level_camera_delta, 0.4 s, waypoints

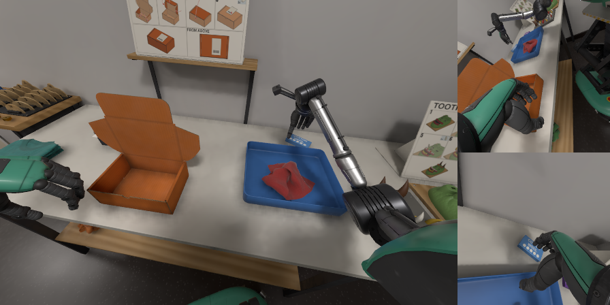R 288 356 533, 0 100 0, 58 0 82, 81, tips 15 -1 124, 21 95 125, 4 95 125, -13 96 121, -27 93 108. L -329 299 143, 0 100 0, -89 0 -45, 42, tips 15 -19 124, 21 -75 125, 4 -75 125, -13 -76 121, -27 -77 110. Base. Head -17 35. Camera 473, 3 68 73, 100 -5 0

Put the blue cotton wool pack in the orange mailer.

R574559566501510499500t500501500i500499500m500499500r500499500l500502499 L500500500500500500501t500500500m500501500l500500500 B500500500 E500500
